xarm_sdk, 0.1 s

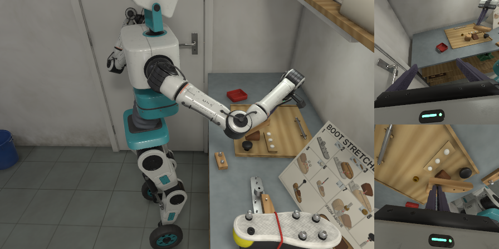R 501 -229 134, -12 38 -92, -95 -30 0, 5. L 204 377 321, 74 -32 -59, -41 -91 -2, 128. Base. Camera -71 -1086 843, 19 78 -60, 97 -26 -4
right.set_servo_cartesian([501.4, -228.7, 134.0, -179.9, 23.8, -72.5])
right.set_gripper_position(33)
left.set_servo_cartesian([204.2, 377.4, 321.4, -178.3, -53.5, -25.3])
left.set_gripper_position(850)
base.move(0.0, 0.0, 0.0)

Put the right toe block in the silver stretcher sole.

right.set_servo_cartesian([471.8, -276.8, 137.1, -180.4, 24.1, -64.7])
right.set_gripper_position(0)
